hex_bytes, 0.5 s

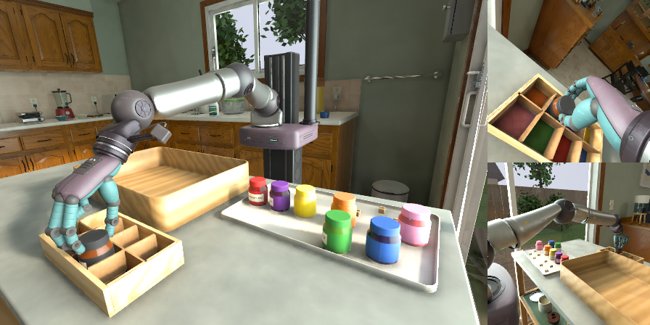R -263 222 365, -4 100 -6, -47 -7 -88, 37, tips 16 22 124, 23 75 125, 6 74 125, -10 43 56, -22 42 51. Base. Camera 298, -1 27 96, 100 5 0

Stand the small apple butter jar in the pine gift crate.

80A808810800800800BDD7E76BC85880C8B482380288D828800800800800800800800800800
